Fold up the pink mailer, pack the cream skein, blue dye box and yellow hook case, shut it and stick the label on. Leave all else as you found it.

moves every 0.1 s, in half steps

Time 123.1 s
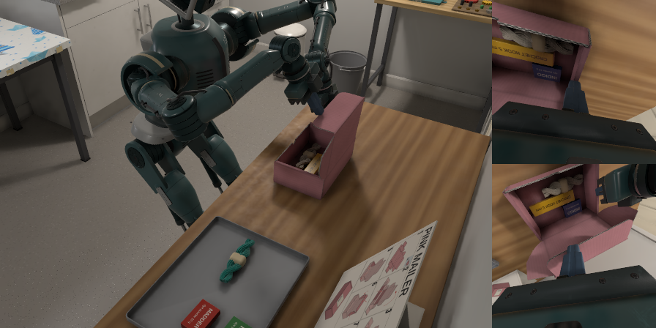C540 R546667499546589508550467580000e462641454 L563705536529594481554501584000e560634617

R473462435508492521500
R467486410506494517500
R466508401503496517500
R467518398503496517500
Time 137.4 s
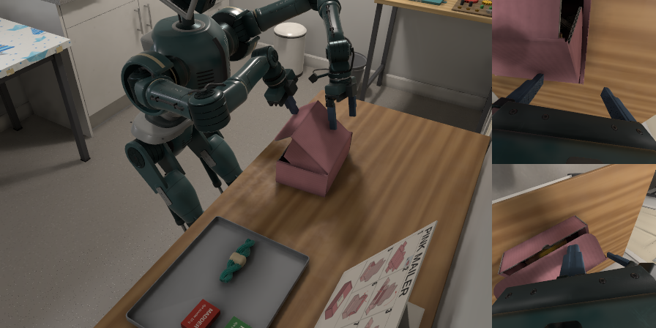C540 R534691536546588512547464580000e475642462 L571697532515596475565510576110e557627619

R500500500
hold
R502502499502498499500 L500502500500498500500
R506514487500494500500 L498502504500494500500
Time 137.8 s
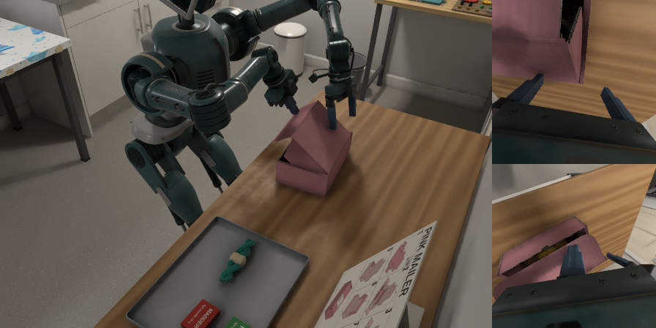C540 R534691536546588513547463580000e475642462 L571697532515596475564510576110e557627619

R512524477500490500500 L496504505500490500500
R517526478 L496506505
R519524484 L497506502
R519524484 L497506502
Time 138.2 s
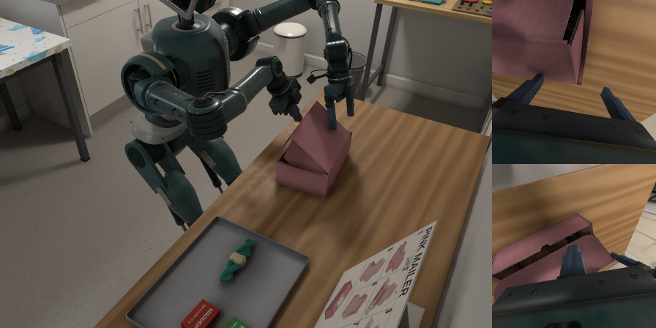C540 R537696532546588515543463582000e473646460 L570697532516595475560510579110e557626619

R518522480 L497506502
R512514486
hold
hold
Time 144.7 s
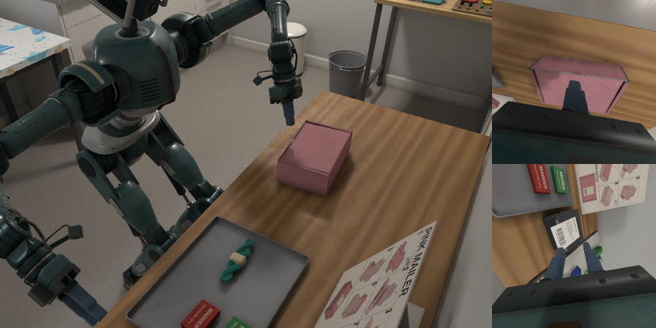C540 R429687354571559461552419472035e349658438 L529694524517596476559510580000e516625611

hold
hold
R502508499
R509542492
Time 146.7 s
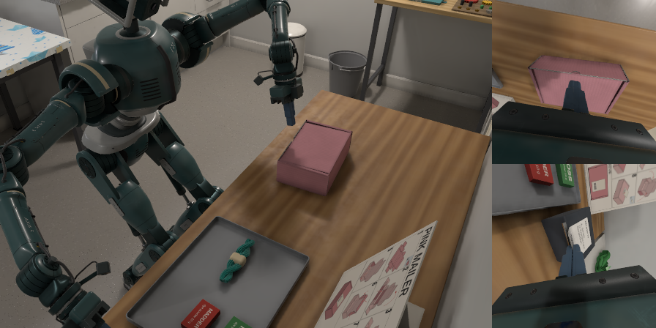C540 R440705348572557461551418473000e362661433 L530694525516596476559510580000e517625611

hold
hold
R490490503
R486464508
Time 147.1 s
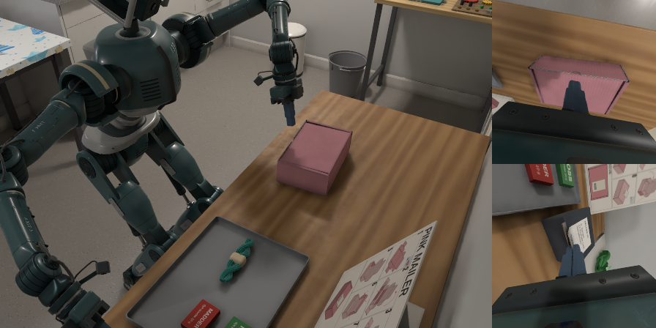C540 R439704348572558461551419473000e362661433 L530694524516596476559510580000e517625611

R479428515501500502500
R485410525
R510432552
R540462579
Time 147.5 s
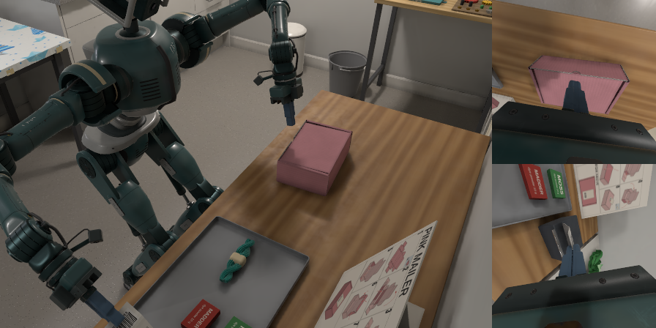C540 R439689357571558461552419473000e354658436 L529694525516596476559510580000e517625611

R557484592
R562494596
R562500596501498502500
R562500596
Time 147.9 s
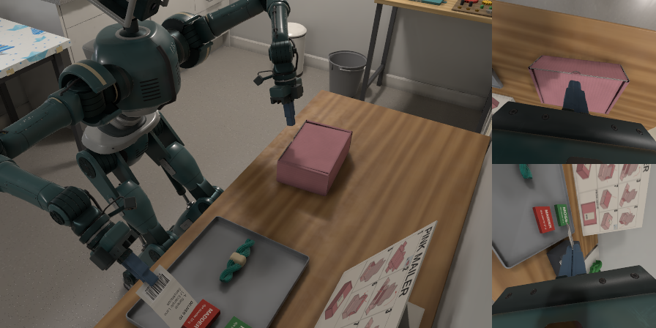C540 R452687377571559462552419473000e350658438 L530694525516596476559510580000e517625611

R561498594
R561498594
R564498595
R564498595
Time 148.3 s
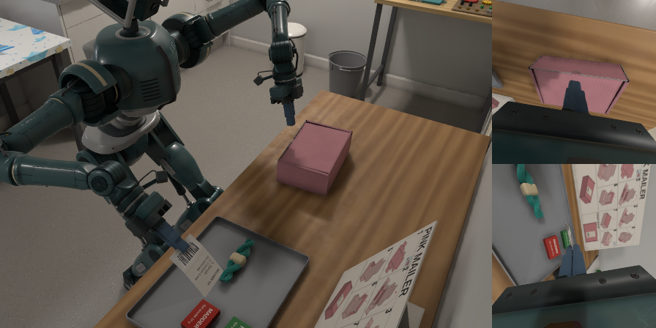C540 R466687397572559462552419474000e353658437 L530694525516596476559510580000e517625611

R562500596e539494484 Le500500500
R561500594
R563496593499498498500
R561500594
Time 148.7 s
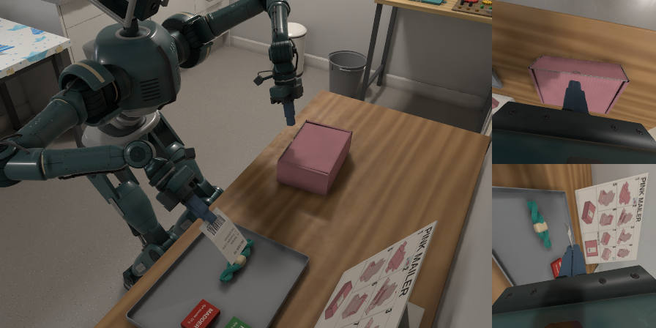C540 R479686418572558463552419474000e363657433 L530694525516596476559510580000e517625611

R562498596
R562498596 L507498500
R562498596e593490488 L544492499492506502500
R561498594 L583484499484512505500
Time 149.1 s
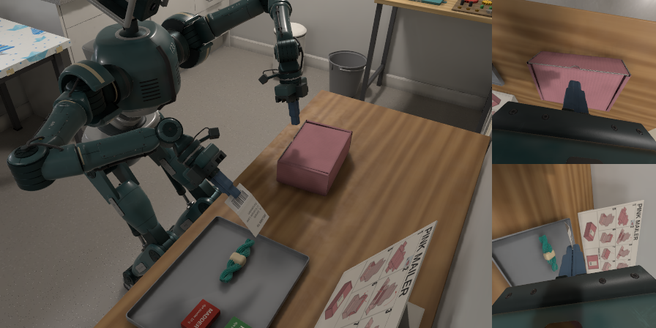C540 R492686438572558463552419474000e381657429 L535693524515595472561514578000e517627612

R562496596 L603480501481514507500
R562500596 L605478500479514508500
R563500593502498499500 L605478500478514506500e513534499
R564498595 L598480500480514505500
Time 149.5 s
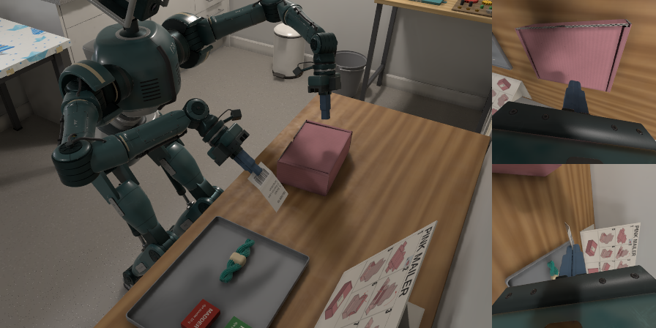C540 R505685458573558463552419474000e404655431 L558688524506590457568528568000e520635615

R562496596 L561486501488510503500
R559498595e607488546 L522496501
R559498595 L502498499
R561496594
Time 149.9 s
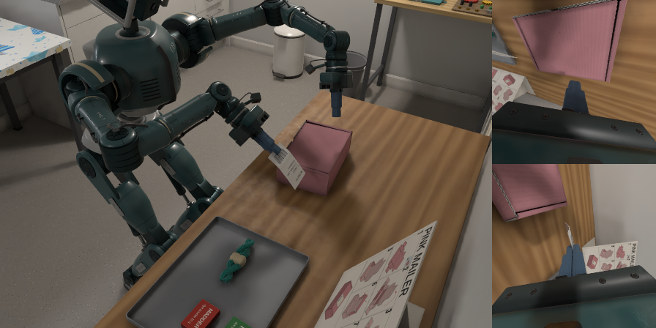C540 R518685478573558463552418475000e427654440 L563687524503588453570531565000e521638614

R562498596500498500500
R562498596
R561498594
R561498594
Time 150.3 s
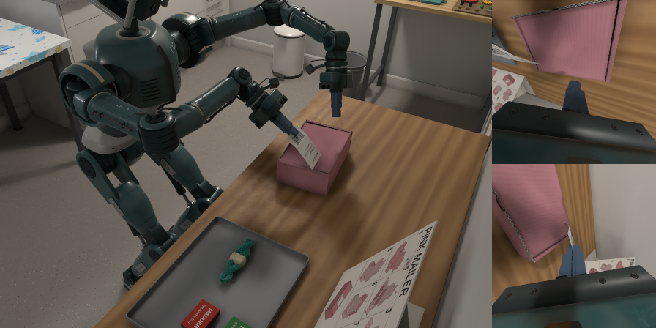C540 R532684498573558463552418475000e445653456 L563687524504589454570531565000e521638614

R562498596
R556498590
R534498557
R511498519
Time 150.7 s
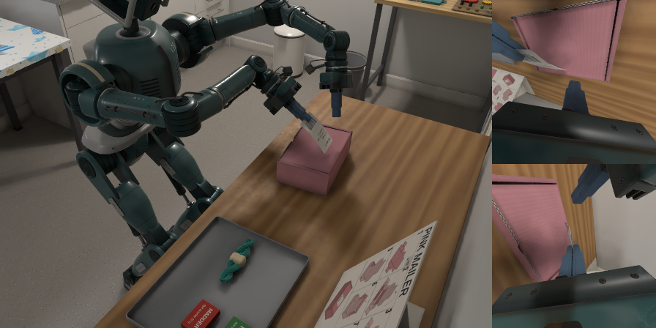C540 R541684513573558463552418475000e456653473 L563687524504588454570531565000e521638614

L499500498
hold
R500504500
R500518500
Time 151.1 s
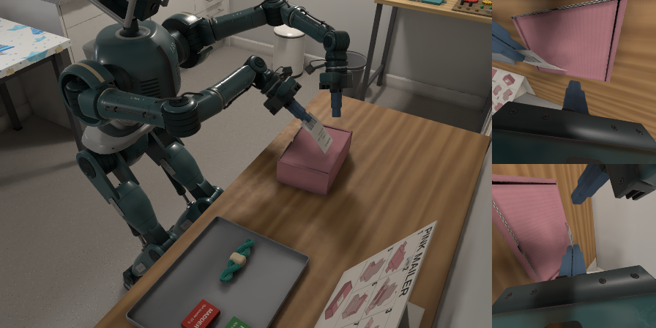C540 R541685513573557464552418475000e456653473 L563687524504588454570531565000e521638614

R497534499500498500500
R496544500
R494544501 L499502494
R491544505 L491516470
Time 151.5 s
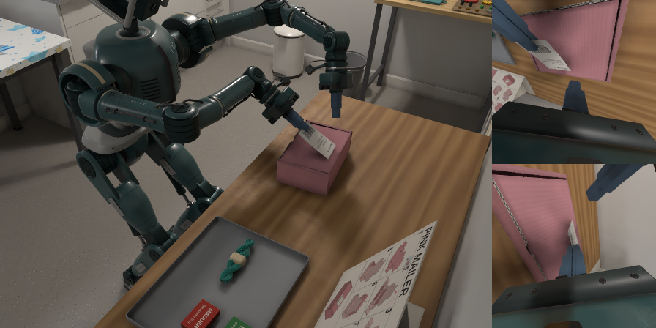C540 R540693513574557464552418476000e456657472 L563687523504588454570531565000e521638613

R489542504 L482530443
R489542504 L477538430
R489540504 L477538427
R493524504 L480544432e502512441
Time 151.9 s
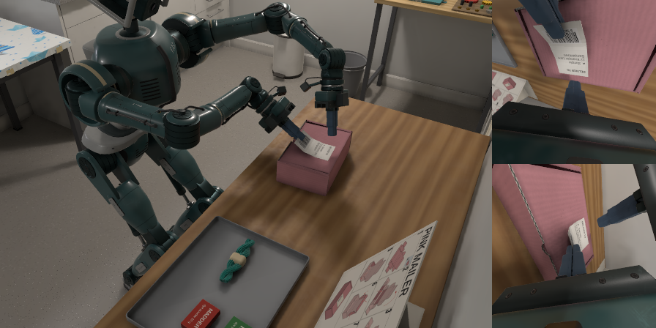C540 R538702514574557464552418476000e456661472 L558695508503589454569531565000e523641603

L486546438
R500500500 L492532463
hold
hold
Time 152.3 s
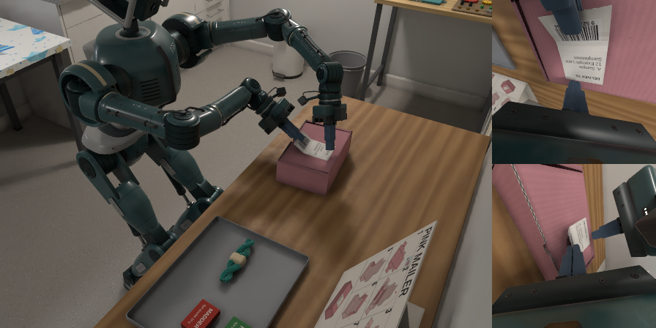C540 R538702514574557464552418476000e456662472 L556701502504589454569531565000e522643595

hold
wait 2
R501500502
L502498499
hold
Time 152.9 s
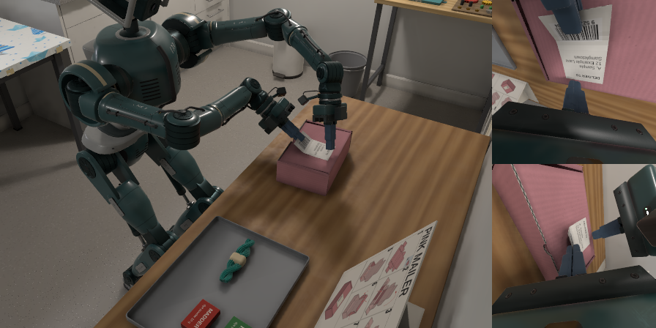C540 R538702514574557464552418476000e456662472 L557700502504588454569531565000e522643595

L500500500
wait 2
L501520502
R500500500500500500516 L501536502
L501528502
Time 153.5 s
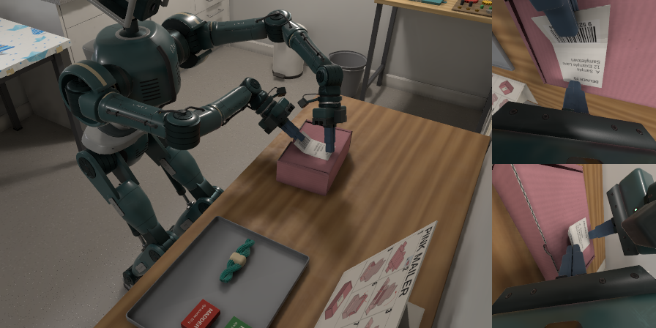C540 R538702514574557464552418476000e456662472 L557704502504588454570531565000e523645595

hold
L501508502
R496498500
R466482506
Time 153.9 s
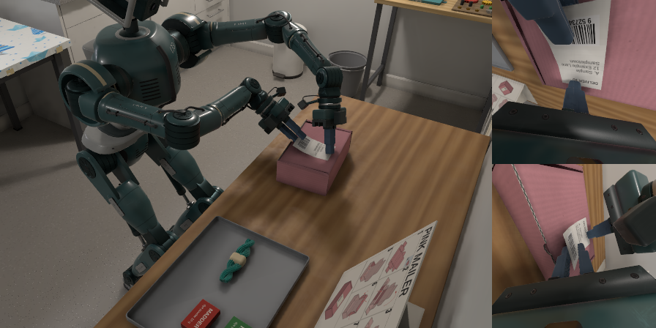C540 R537702514574557464552418476016e456662472 L557704502504588453570531565000e523645595

R436464506
R427456476
R436458440500502500508
R443462420
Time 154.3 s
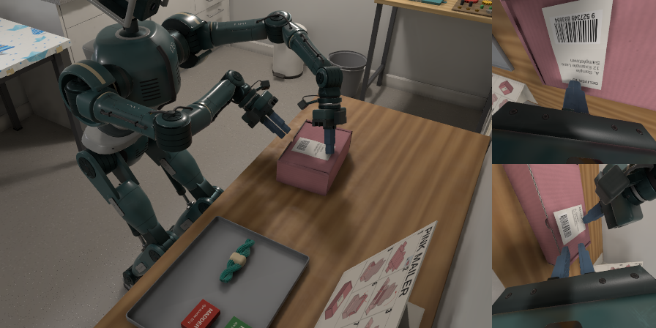C540 R524694510574557464552418476022e451657462 L557704502504588453570531565000e523645595

R450462416500500500531 L499506503
R455466410 L498496504
R460468405498502501540 L491486505
R461470404498502501538 L478486511
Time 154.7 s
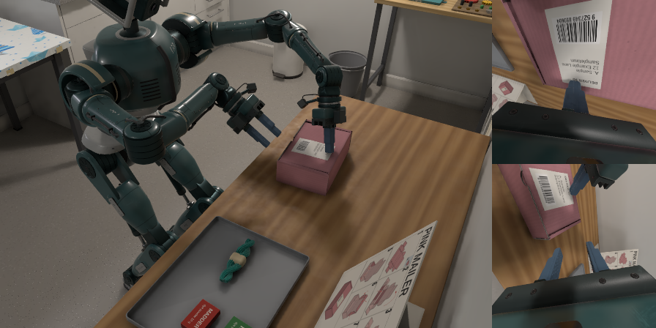C540 R514687491574557464552418476051e436653446 L556703503504588453569531565000e523644596

R462472406 L467496515
R462472406 L475512513e500490516
R465472414 L489522504
R479484445 L498518501
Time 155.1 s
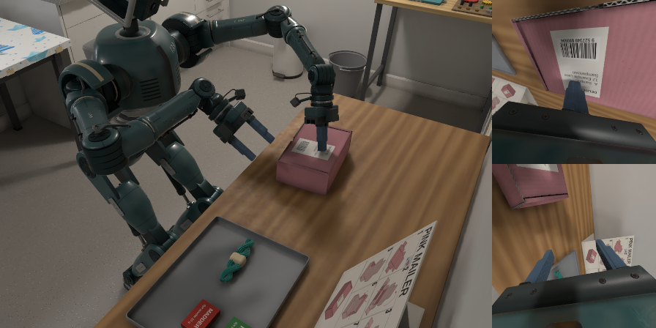C540 R506681472573558464552418476080e417652435 L551705505504588453570531565000e523643600

R492494479
L497496502
L493486504
L480486510
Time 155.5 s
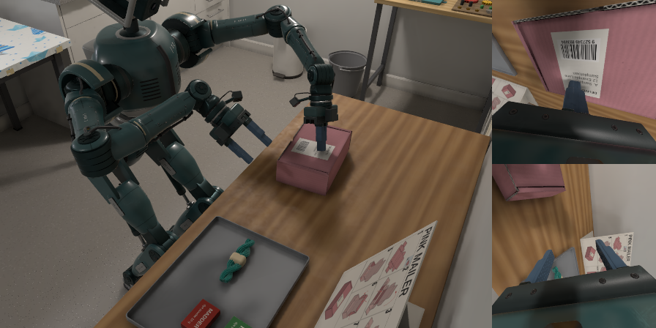C540 R505680469573558464552418476080e414652434 L551704506504589454570531565000e523642601

R501500502 L472496515
L477512512
L490522503
L498518501
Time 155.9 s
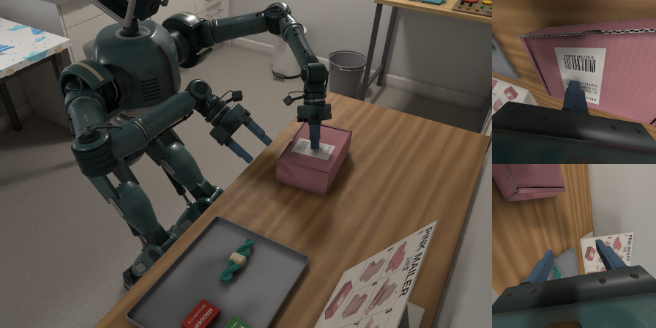C540 R505680470573558464552418476080e414652434 L547705508504588453569531565000e523642604

hold
L497496502
L491486505
L479486508e495480510
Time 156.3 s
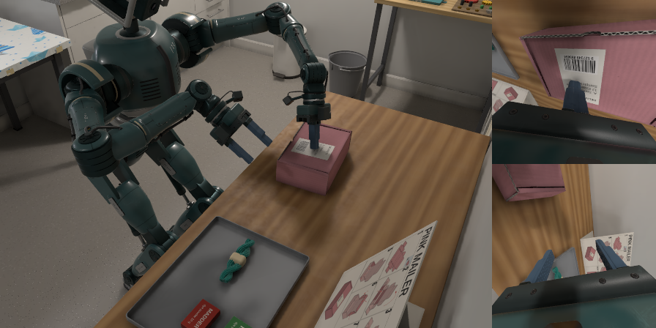C540 R505680470573558464552418475080e414652434 L546704508504589454569531565000e523641604

L471496513
L478512511
L491522505
L498518501
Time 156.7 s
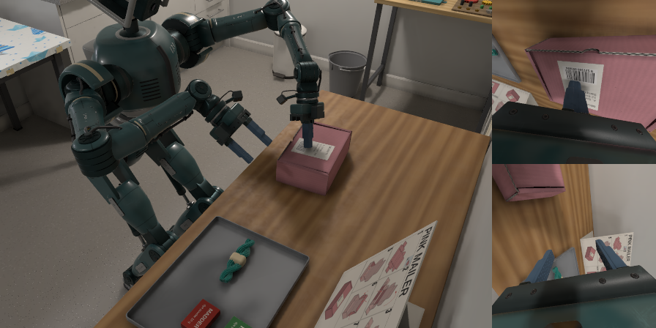C540 R505680470573558464552418476080e414652434 L542705510504588453569531565000e522639607

L500508500
L497496502
L492484502
L479486508
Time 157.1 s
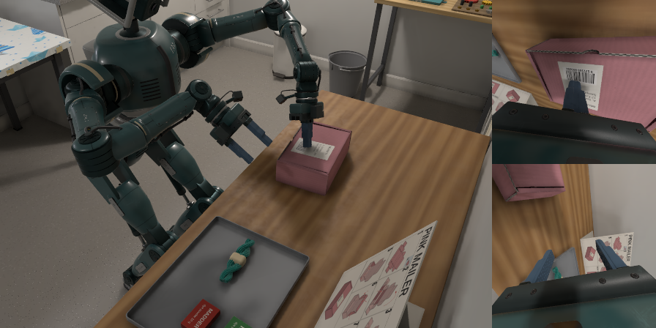C540 R505680470573558464552418476080e414652434 L541704510504589454569531565000e522639607

L469496514
L478514513
L491520505
L498518501
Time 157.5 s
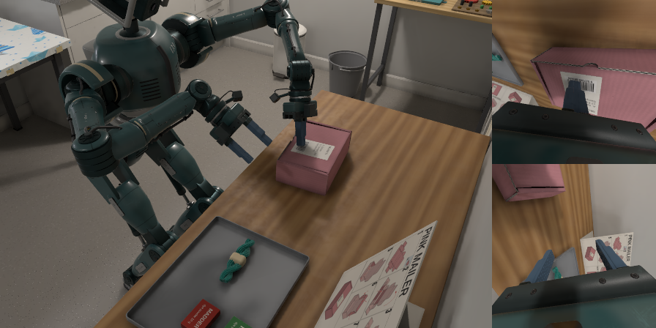C540 R505680470573558464552418476080e414652434 L536705513504588453569531565000e522638610

L498510501
hold
hold
hold
L501472518503500501515e493482516
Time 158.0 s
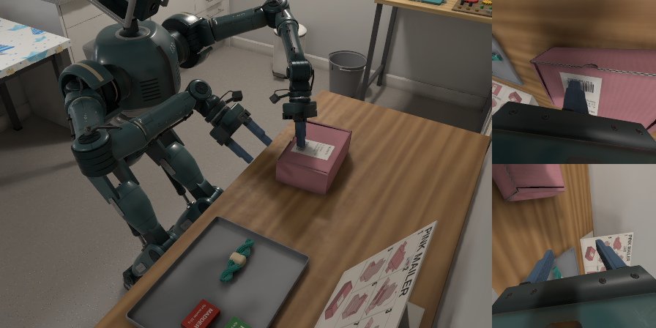C540 R505680470573558464552418476080e414652434 L536705513504588453570531565000e522639610

L507438538503500501540e487472540
L513426564500500500540e483478569
L515442587500500500540e480494587
L518452596500500500540e474502593
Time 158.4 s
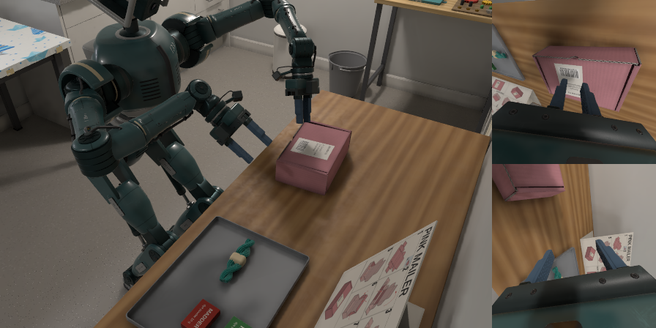C540 R505680470573558464552418476080e414652434 L539691528504589454569531565031e518635623

L516452597500500500540e471508587
L516452597500500500540e468512582
L518456592500500500536e469514572
L512472558
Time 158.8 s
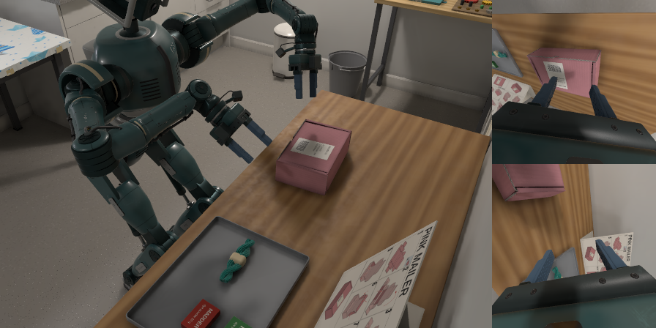C540 R505680470573558464552418476080e414652434 L543682547505588453569531565067e512637641

L503490521
hold
hold
hold
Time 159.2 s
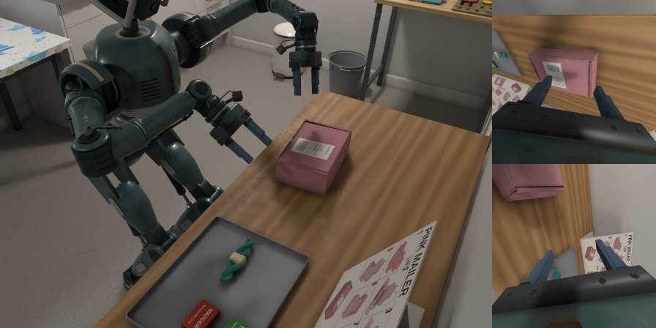C540 R505680470573558464552418475080e414652434 L543682548505588454570531565080e511638643

hold
hold
hold
hold
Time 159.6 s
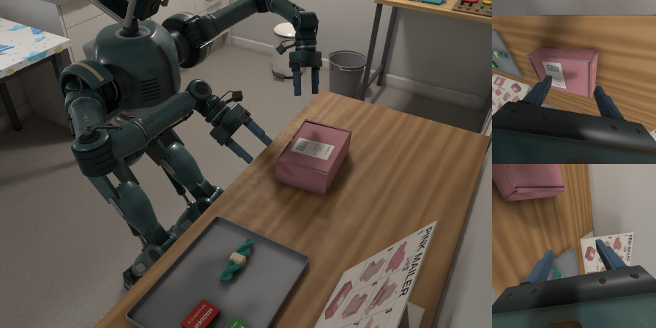C540 R505680470573558464552418476080e414652434 L543682548504588454569531565080e511638643

hold
hold
hold
hold
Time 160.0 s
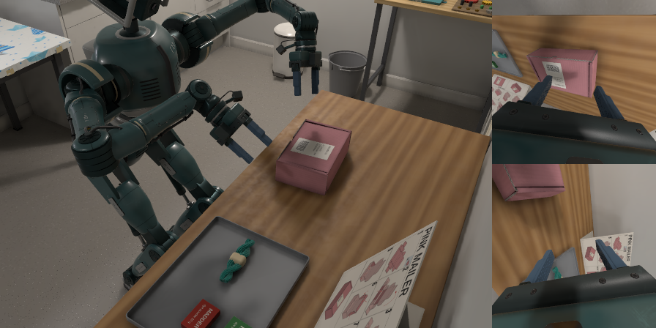C540 R505680470573558464552418476080e414652434 L543682548504588454569531565080e511638643

done
